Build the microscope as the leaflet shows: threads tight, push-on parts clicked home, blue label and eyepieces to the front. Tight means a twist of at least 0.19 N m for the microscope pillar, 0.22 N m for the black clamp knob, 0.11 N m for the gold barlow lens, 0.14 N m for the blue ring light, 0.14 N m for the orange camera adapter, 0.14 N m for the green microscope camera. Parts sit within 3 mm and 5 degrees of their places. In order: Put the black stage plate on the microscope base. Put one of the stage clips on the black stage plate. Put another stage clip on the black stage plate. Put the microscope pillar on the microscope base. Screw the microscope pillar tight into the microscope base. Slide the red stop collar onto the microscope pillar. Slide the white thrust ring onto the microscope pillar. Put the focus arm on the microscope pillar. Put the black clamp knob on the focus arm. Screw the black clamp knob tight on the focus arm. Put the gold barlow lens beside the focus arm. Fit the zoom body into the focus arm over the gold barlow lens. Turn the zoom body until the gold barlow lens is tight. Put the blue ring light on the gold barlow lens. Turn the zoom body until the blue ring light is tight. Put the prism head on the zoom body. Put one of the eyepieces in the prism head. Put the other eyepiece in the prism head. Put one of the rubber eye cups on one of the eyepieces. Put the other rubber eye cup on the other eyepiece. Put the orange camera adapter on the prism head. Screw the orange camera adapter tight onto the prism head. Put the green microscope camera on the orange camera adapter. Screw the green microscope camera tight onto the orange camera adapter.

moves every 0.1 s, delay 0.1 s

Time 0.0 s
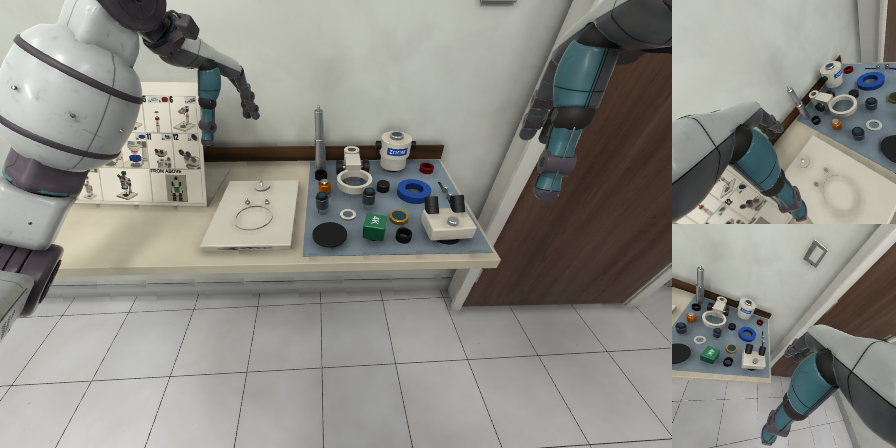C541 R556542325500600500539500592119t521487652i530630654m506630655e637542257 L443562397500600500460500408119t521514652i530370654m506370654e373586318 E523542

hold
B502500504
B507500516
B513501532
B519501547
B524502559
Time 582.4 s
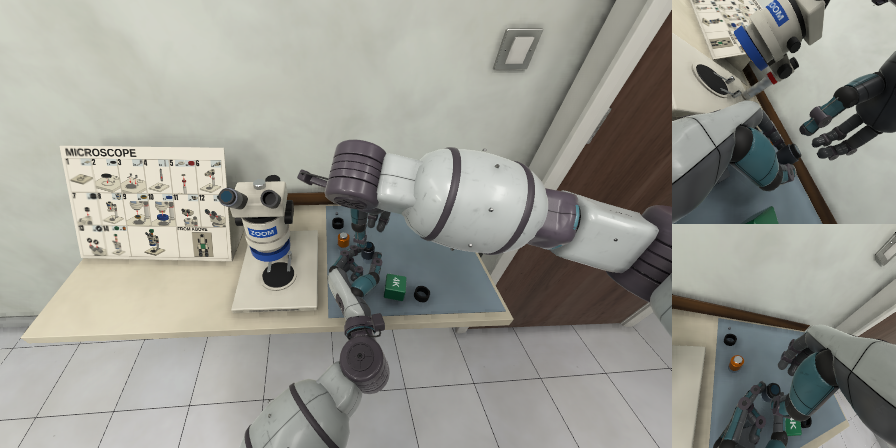C543 R516617366500600500553500585048t521524653i534592655m509592654e611575313 L517634365554498584584499446012t523464653i523419655m509445579e430658230 E497543

R500508499500500499500e499494502
R499516498500500497500e498490504
R499518498501500497500e497495503
R500517499501500498500e498503500
R501516499e498506499
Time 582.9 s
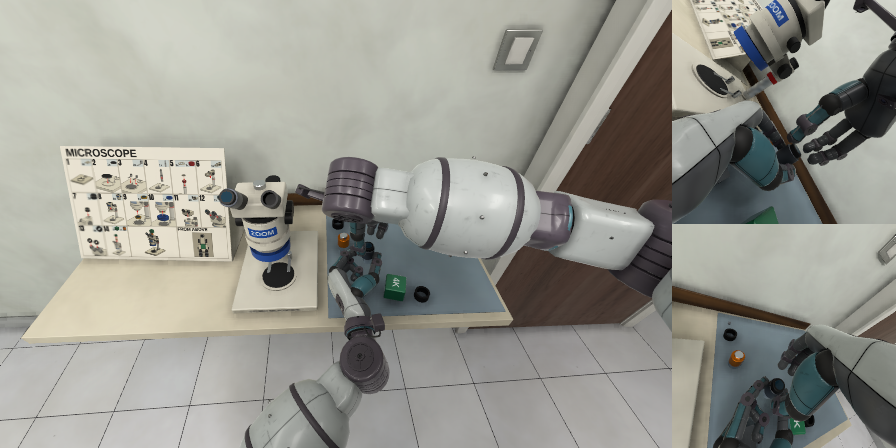C543 R516623365503600501553497585048t521524653i534592655m509592654e611573314 L517634365554498584584499446012t523464653i523418655m509445579e430658230 E497543

R501515500
R500511500 Lt501480494i503520494
R500507500
R500504500 L500500500
hold
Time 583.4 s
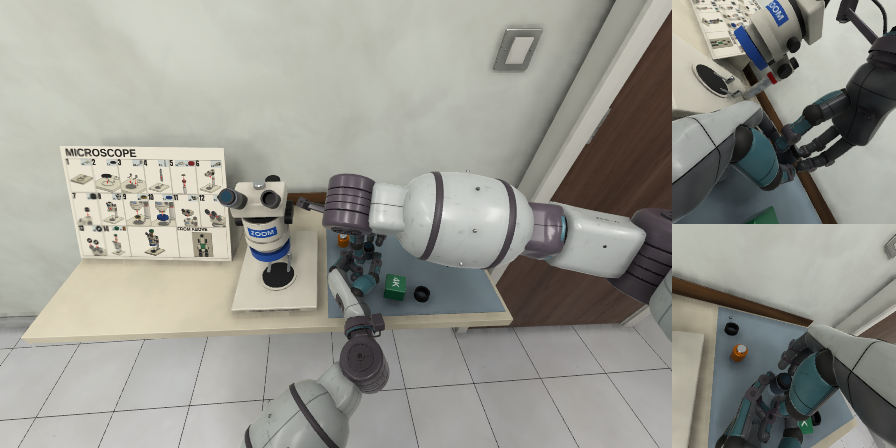C543 R516629365504600501553497585048t521524653i534592655m509592654e611576313 L517634365554498584584499446012t523464653i523418655m509445579e430658230 E497543

R500501500
hold
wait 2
Rt500504500i500497500m500497500
Rt500506500i500495500m500496500
Rm500496500
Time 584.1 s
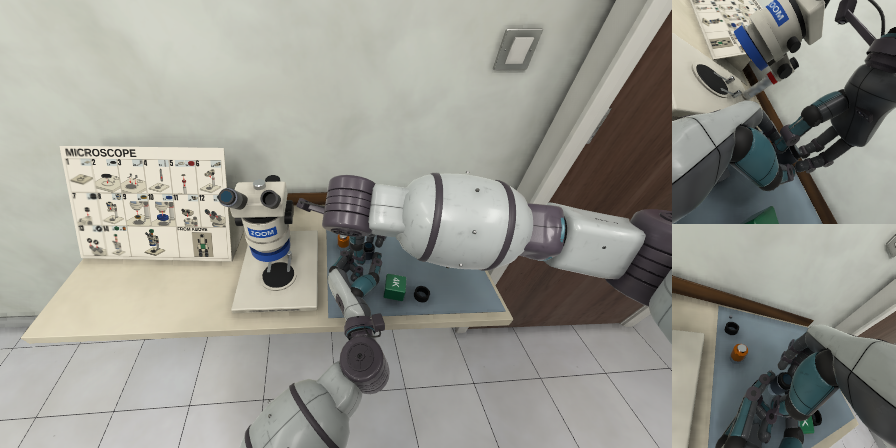C543 R516630365504600501553497585044t521525653i534591655m509590654e611576313 L517634365554498584584499446012t523464653i523418655m509445579e430658230 E497543

Rt500504500i500495500m500496500
Rt500504500i500495500m500496500
Ri500495500m500496500
Rt500504500i500495500m500496500
Rt500504500i500495500m500496500
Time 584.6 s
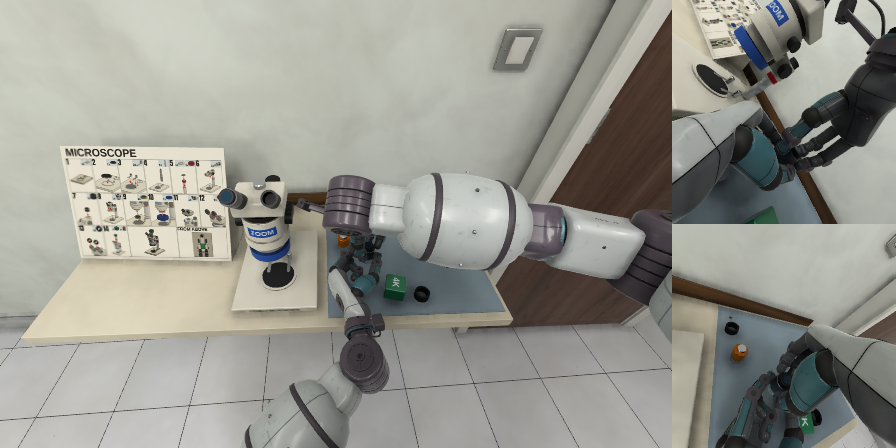C543 R516630365504600501553497585031t521532653i534583655m509584654e611576313 L517634365554498584584499446012t523464653i523418655m509445579e430658230 E497543

Rt500504500i500495500m500496500
Rt500501500i499500500m500496500
Rt500499500m500496501
Rt500505499i499496499m500499500
Rt501512497i499492498m500497498
Rt501515496i499491498m500496497
